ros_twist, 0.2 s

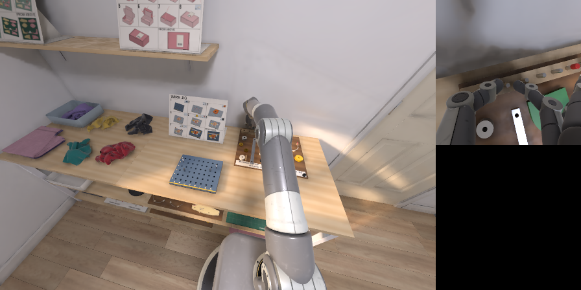R 892 80 67, 42 -22 -88, -31 -95 8, 17, tips 0 -22 175, 30 123 158, 0 19 178, -30 122 159. Base. Camera 19 174 758, 67 15 -72, 21 -98 0

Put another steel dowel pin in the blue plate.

twist: {linear: {x: -0.001, y: 0.000, z: -0.037}, angular: {x: 0.00, y: 0.00, z: 0.00}}
gripper: {position: 0.017}
thumb: {thumb_x: 0.000, thumb_y: 0.000, thumb_z: 0.000}
index: {index_x: 0.000, index_y: 0.000, index_z: 0.000}
middle: {middle_x: 0.000, middle_y: 0.000, middle_z: 0.000}
ring: {ring_x: 0.000, ring_y: 0.000, ring_z: 0.000}
cmd_vel: {linear: {x: 0.000, y: 0.000}, angular: {z: 0.00}}
